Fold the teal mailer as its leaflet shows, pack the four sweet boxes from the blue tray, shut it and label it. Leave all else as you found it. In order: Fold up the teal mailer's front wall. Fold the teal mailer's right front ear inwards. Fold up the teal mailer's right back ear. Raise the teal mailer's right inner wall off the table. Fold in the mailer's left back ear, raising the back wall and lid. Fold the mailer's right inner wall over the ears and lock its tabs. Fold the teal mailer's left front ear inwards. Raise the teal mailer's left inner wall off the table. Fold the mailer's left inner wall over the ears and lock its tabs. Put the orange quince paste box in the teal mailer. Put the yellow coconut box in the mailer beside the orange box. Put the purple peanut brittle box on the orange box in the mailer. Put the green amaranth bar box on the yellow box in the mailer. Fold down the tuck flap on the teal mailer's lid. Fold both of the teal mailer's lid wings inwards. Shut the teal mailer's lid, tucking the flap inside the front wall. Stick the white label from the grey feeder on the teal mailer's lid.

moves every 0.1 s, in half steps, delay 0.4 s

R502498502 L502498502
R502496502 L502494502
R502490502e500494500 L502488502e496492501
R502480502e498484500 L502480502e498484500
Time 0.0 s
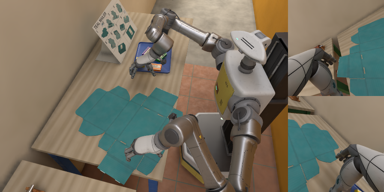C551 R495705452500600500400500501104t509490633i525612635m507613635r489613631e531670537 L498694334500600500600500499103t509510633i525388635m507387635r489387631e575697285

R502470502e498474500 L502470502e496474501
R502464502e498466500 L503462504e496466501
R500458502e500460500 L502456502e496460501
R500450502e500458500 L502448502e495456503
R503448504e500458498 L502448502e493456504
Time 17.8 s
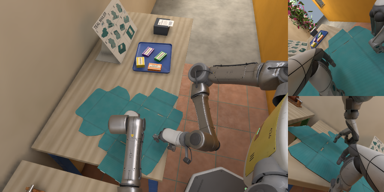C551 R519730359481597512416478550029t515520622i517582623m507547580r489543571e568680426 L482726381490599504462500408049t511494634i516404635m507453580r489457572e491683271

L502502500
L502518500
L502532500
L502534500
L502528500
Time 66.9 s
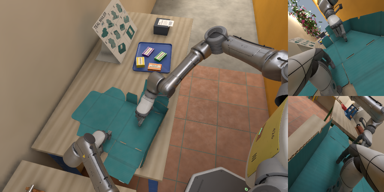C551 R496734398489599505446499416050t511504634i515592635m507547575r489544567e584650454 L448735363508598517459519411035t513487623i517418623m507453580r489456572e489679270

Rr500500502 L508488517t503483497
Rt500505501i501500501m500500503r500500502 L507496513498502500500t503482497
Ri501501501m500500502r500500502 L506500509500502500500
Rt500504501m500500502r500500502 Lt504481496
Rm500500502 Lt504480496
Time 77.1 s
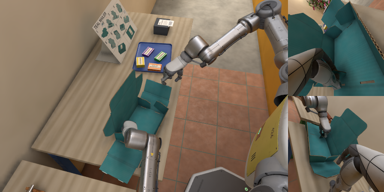C551 R535699436490599501406491469034t514516626i516585627m507547580r489544571e646626468 L475730370464593501499501400000t519456621i520442622m507451565r489454561e501696259

R500524500498516502500 Lt502478489
R498510498 Lt502478489
Lt502478489
Lt502478489
Lt502478489
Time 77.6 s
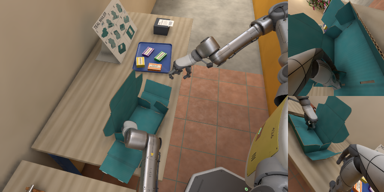C551 R543705444488599499401488496034t514516626i516586627m507547580r489544571e655631466 L475730370464593501499501400000t519456621i520442622m507451565r489454561e501696259

Lt502478489
R498498498 Lt502478489
Lt502478489
R498498498500500498500 Lt502478489
Lt502478489
R500500498 Lt502478489
Lt502478489
R500524498501500504500t500499500i500501500 Lt502478489
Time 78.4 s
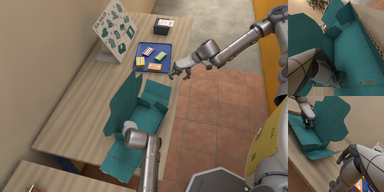C551 R543705444488599500401488497034t514516626i516586627m507547580r489544571e655632466 L475730370464593501499501400000t519456621i520442622m507451565r489454561e501696259

R498566498500500512500 Lt502478489
R490580480499500516500t500499501 Lt502478489
R476560444499500515500 Lt502478489
R465532420500500512500t500499501i500501501e477594486 Lt502478489
R460514416500500512500t500499501 Lt502478489
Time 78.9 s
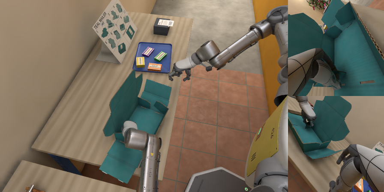C551 R543711444484599500401484497035t514515626i516586627m507547580r489544571e656638466 L475730370464593501499501400000t519456621i520442622m507451565r489454561e501696259

R465500421501500514500i500502502 Lt502478489
R472484436499500516500t500499501i501502502 Lt502478489
R476476444500502518500t500499501 Lt502478489
R476480444500504520500 Lt502478489
R473488440500506520500i500501501 Lt502478489
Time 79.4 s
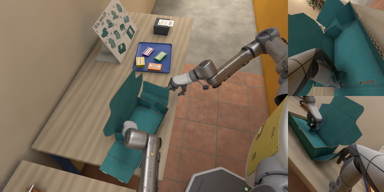C551 R535720427473596499404473497037t513514627i516588628m507547580r489544571e652659463 L474730370464593501499501400000t519456621i520442622m507451565r489454561e502695259

R473494440500512518500t500499500 Lt502478489
R473500440501516516500t500500499i500500499e474594442 Lt502478489
R474504442502520518500i501500499e473598430 Lt502478489
R473508457501518516500t501504496i501497497e476580435 Lt502478489
R471512478t500503499i501497500e477546460 Lt502478489
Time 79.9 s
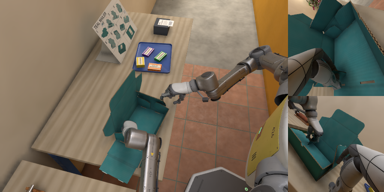C551 R527715412457590501410457501038t513513628i516588630m507547580r489544571e649679455 L474730370464593501499501400000t519456621i520442622m507451565r489454561e502695259

R470516494500498500500t500506500i501493500m500500498r500500498e478512490 Lt502478489
R472518504501490496500t500505501m500500497r500500497e479486515 Lt502478489
R477522505499486486500t500505500i501495500m500500497r500500497e469466535 Lt502478489
R484522503499486474500t500503500m500500497r500500497 Lt502478489
R491520504497492464500t500502499i501498499m500500497 Lt502478489
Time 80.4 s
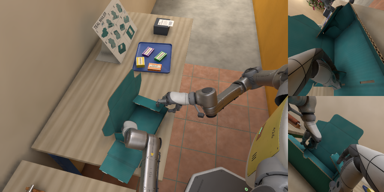C551 R520716402446584508417446513035t514515626i515587628m507547580r489544571e643700440 L474730370464593501499501400000t519456621i520442622m507451565r489454561e502695259

R495518505498496460500t500502499 Lt502478489
R497516505498496462500 Lt502478489
R497516505499498464500t499502499i500497499 Lt502478489
R501512506500492469500t499501499i500498499 Lt502478489
R508504507504480479500t499498500i500501500m500500502r500500502 Lt502478489
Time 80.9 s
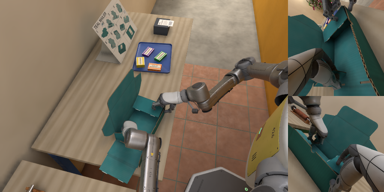C551 R516721403463593502407463506028t514520626i517582627m507547575r489544567e633692448 L474730370464593501499501400000t519456621i520442622m507451565r489454561e502695259

R510498508506470489500t499494502i500505503m500500505r500500504 Lt503478489
R510496508507466494500t498492503i499505503m500500505r500500504 Lt503478489
R508496509507466496500i499504502 Lt503478489
R504498509510464500500t499496501i499503501e497446523 Lt503478489
R500498510511464502500t500500499i500499499 Lt503478489
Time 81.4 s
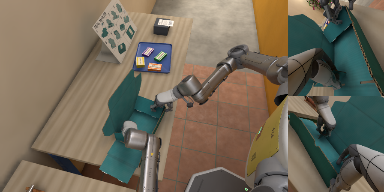C551 R518723404489599501401489495029t514520625i517584627m507547576r489544568e621678456 L474730370464593501499501400000t519456621i520442622m507451565r489454561e502695259

R496498511511464504500 Lt503478489
R492500512511466506500t501505494i500499500 Lt503478489
R488502511509466506500t500504499i500495500 Lt503478489
R484504512509464506500t500506500i501493500m500500498r500500498 Lt503478489
R482506510508464509500t500504502i501493500m500500497r500500497 Lt502478489
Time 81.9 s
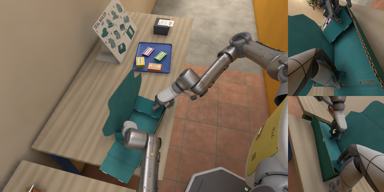C551 R520723407488599507408492461039t513514627i516590629m507547580r489544571e620664462 L474730370464593501499501400000t519456621i520442622m507451565r489454561e501695259

R480508510508466511500m500500497r500500497 Lt503478489
R477508509508466509500t500501500i500497500m500500497r500501497 Lt503478489
R479508506508464509500 Lt503478489
R480508504510464508500i500498499 Lt503478489
R482506504509470506500t500501499r500500499 Lt503478489
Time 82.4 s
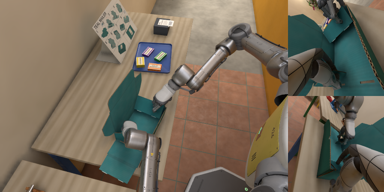C551 R516723409478597510426491433029t514520626i517584629m507547577r489544569e617654465 L474730370464593501499501400000t519456621i520442622m507451565r489454561e502695259

R486504501509474504500t500501499i500498499 Lt503478489
R492502502509482502500t500501499 Lt503478489
R497502505508492498500i500498499 Lt503478489
R501502506 Lt503478489
R501502506t499501499r500500501 Lt503478489
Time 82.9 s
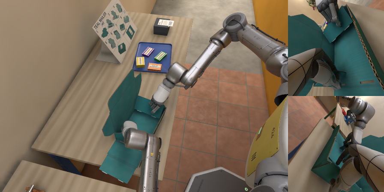C551 R511725411468594510451493413028t515521625i517583628m507547574r489545566e607640465 L474730370464593501499501400000t519456621i520442622m507451565r489454561e502695259

R501502506t499501499 Lt503478489
R502502508498500500500t499501499i500496499 Lt503478489
Rt499500500 Lt503478489
Rt499500500 Lt503478489
Ri501496499 Lt503478489
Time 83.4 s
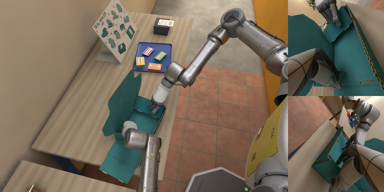C551 R510725411468594512457497410028t515522624i517584627m507547575r489545566e602635465 L474730370464593501499501400000t519456621i520442622m507451565r489454561e502695259

Lt503478489
Lt503478489
Lt503478489
R503504504 Lt503478489
Lt503478489
Lt503478489
Lt503478489
Lt503478489
Lt503478489
Lt503478489
Lt503478489
Lt503478489
Lt503478489
Lt503478489
Lt503478489
Lt503478489
Lt503478489
Lt503478489
Lt503478489
Lt503478489
Lt503478489
Lt503478489
Lt503478489
Lt503478489
Lt503478489
Lt503478489
Lt503478489
Lt503478489
Lt503478489
Lt503478489
Lt503478489
Lt503478489
Lt503478489
Lt503478489
Lt503478489
Lt503478489
Lt503478489
Lt503478489
Lt503478489
Lt503478489
Lt503478489
Lt503478489
Lt503478489
Lt503478489
Lt503478489
Lt503478489
Lt503478489
Lt503478489
Lt503478489
Lt503478489
Lt503478489
Lt503478489
Lt503478489
Lt503478489
Lt503478489
Lt503478489
Lt503478489
Lt503478489
R500504502 Lt503478489
R495504495502500500500m500499500 Lt503478489
R492504489504500499500t499501499 Lt503478489
R494502489t499501499i500497499m500500501 Lt503478489
R497502495 Lt503478489
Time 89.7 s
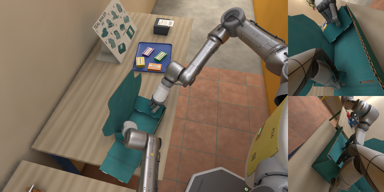C551 R510724412468594512457496410028t515522624i516584627m507548575r489545567e603634465 L474730370464593501499501400000t519456621i520442622m507451565r489454561e502695259

Lt503478489
Rt499501499i500499499 Lt503478489
Rt499501499r500499501 Lt503478489
Rt500503498i501496497 Lt503478489
Rt500503499 Lt503478489
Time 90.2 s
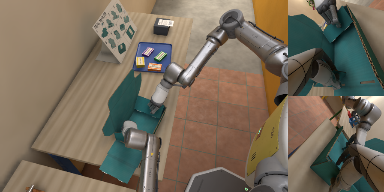C551 R509725410468594513456498410025t515523623i517580625m507547575r489545567e601636464 L474730370464593501499501400000t519456621i520442622m507451565r489454561e501695259

Rt500505499i501494498 Lt503478489
R500500498t500504500 Lt503478489
R496500493498500500500 Lt503478489
R496500489t500505499i501495499r500501499 Lt503478489
R496500491t500507499m500500499 Lt503478489
Rt501509498i501496499 Lt503478489
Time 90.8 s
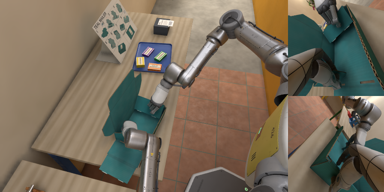C551 R509725410468594513457498410021t516526621i517578623m507547575r489544568e601636464 L474730370464593501499501400000t519456621i520442622m507451565r489454561e502695259

R497500496t501510498i500496499m500500498r500500499 Lt503478489
R500500498t501511498i500496499r500500498 Lt502478489
R500500498t501512498i500496499 Lt503478489
R500500500t501512498i501494499m500500499 Lt503478489
R500500500t501513497i501493498m500500498r500500499 Lt503478489
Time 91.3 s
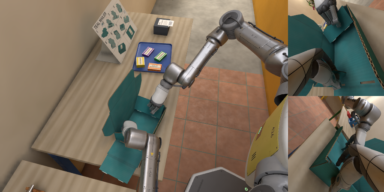C551 R509725410468594512456497410021t515524622i518574622m507547575r489545567e601636464 L474730370465593501499501400000t519456621i520442622m507451565r489454561e501695259

R500500500t501513497i501491498r500501499 Lt503478489
R500500502t501514497i501490498r500501498 Lt503478489
R502500502t501514496i502489497m500501499 Lt503478489
R502500502t501515496i502488496m500501499 Lt503478489
R503502504t501515496i502486495m500501498r500500499 Lt503478489
